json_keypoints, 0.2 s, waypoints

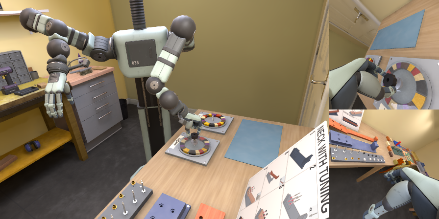R 519 -234 272, 0 0 -100, 100 0 0, 81, tips 13 -10 103, 18 89 104, 3 90 105, -11 90 102. L 433 203 67, 1 -1 -100, 47 -88 1, 16, tips 12 -19 105, 12 -58 105, 5 -38 53, -8 -36 47. Base. Camera 1124 117 526, -90 -3 -43, 1 100 -9
{"right": {"points": [518.2, -233.9, 391.7, 468.2, -233.7, 271.6, 568.8, -233.9, 271.9], "thumb": [12.5, -10.3, 103.3], "index": [17.7, 89.0, 104.3], "middle": [3.3, 89.6, 105.3], "ring": [-10.5, 89.9, 102.2]}, "left": {"points": [431.7, 203.4, 187.0, 441.8, 186.8, 67.2, 424.7, 218.6, 66.8], "thumb": [12.4, -19.3, 104.6], "index": [12.5, -58.2, 105.2], "middle": [5.4, -37.7, 52.7], "ring": [-8.4, -36.0, 47.2]}, "base": [0.0, 0.0, 0.000]}

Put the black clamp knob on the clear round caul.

{"right": {"points": [518.7, -233.8, 391.9, 468.4, -233.7, 271.9, 569.0, -233.8, 271.9]}, "left": {"points": [431.5, 202.9, 185.1, 437.1, 193.3, 65.1, 427.3, 211.5, 65.0], "thumb": [12.8, -27.9, 102.6], "index": [13.7, -50.2, 103.6], "middle": [5.5, -37.8, 52.5], "ring": [-8.3, -34.7, 48.2]}, "base": [-0.4, 0.1, 0.000]}
